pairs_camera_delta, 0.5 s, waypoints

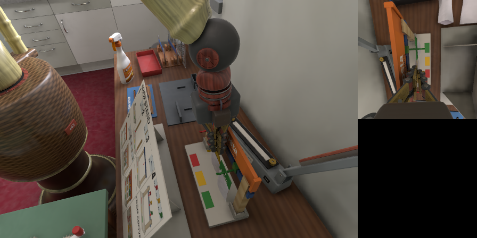R 98 69 517, 15 68 72, -97 26 -4, 2. Base. Camera 1253, -5 -70 -71

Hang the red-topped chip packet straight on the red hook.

position x=+0 y=+1 z=+1 grip=+15 | base forward=+0 left=+0 turn_left=+0.0
